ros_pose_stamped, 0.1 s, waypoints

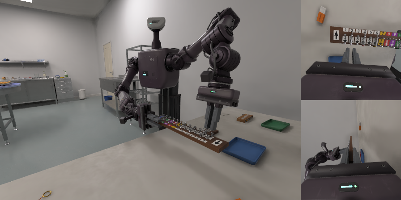R 467 383 83, 17 99 0, -5 1 -100, 12. L 425 568 112, 21 -4 -98, -17 -99 0, 9. Camera 849 722 295, -69 -69 -23, -70 71 -2
right_pose: {position: {x: 0.4673, y: 0.3826, z: 0.0833}, orientation: {x: -0.702, y: 0.077, z: -0.044, w: 0.707}}
right_gripper: {position: 0.0115}
left_pose: {position: {x: 0.4251, y: 0.5675, z: 0.1120}, orientation: {x: 0.991, y: -0.086, z: 0.106, w: 0.011}}
left_gripper: {position: 0.0088}

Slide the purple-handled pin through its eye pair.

right_pose: {position: {x: 0.4672, y: 0.3818, z: 0.0838}, orientation: {x: -0.698, y: 0.080, z: -0.042, w: 0.710}}
right_gripper: {position: 0.0000}
left_pose: {position: {x: 0.4314, y: 0.5665, z: 0.1068}, orientation: {x: 0.990, y: -0.081, z: 0.113, w: 0.008}}
left_gripper: {position: 0.0094}
